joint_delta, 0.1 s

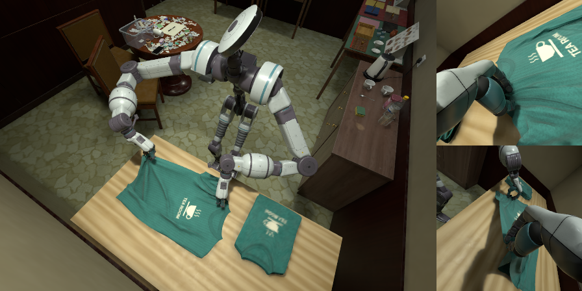R joints 80 64 -61 108 104 -69 -55, 620 -252 979, 6 -1 -100, 0 100 -1, 0, tips 12 52 150, 28 66 153, 5 74 155. L joints 53 51 -58 126 13 -94 86, 583 218 820, 3 2 -100, -90 -44 -4, 23, tips 22 -39 151, 30 -81 154, 6 -84 154. Torso joints 487. Base. Camera 985 370 2012, -51 -24 -83, -49 87 5

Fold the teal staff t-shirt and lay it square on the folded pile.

R501500500500499499501500t513531486i501480490m501485493 L498500498498498502500524t499516502i500488501m500491500 B500500500
